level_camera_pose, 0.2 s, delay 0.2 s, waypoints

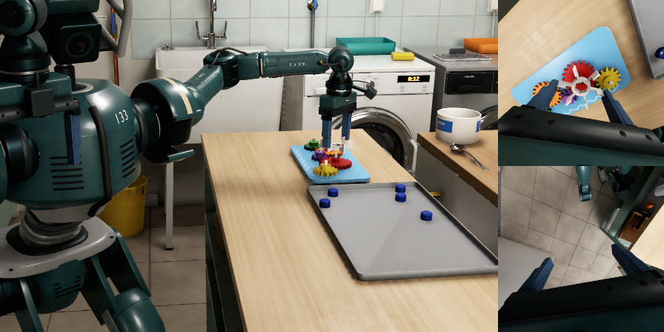R -296 309 914, 0 100 0, 74 0 68, 110. L 230 515 1743, -1 100 0, -62 0 -78, 83. Base. Camera 603, 0 32 95, 100 0 0
R426577478500600500574500568110 L558629686499600500438500422083 B500500500

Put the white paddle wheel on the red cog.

L558630687499600500438500422073
